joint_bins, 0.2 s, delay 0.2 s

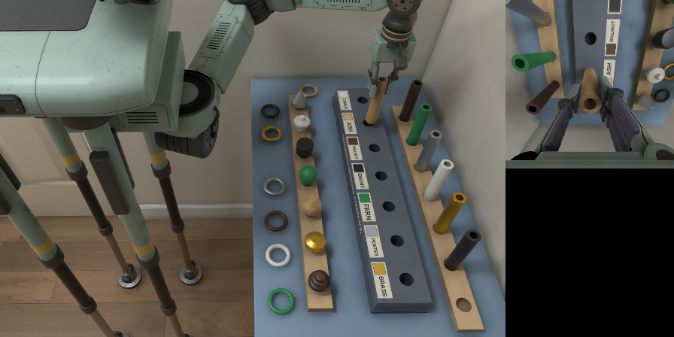R joints -72 107 74 97 70 103 60, 681 172 179, 0 0 -100, -100 0 0, 26. Torso joints 618. Base. Camera 356 -656 901, 1 62 -78, 100 -1 0

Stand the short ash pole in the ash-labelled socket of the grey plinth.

128 128 128 128 128 128 128 33 128 128 128 128
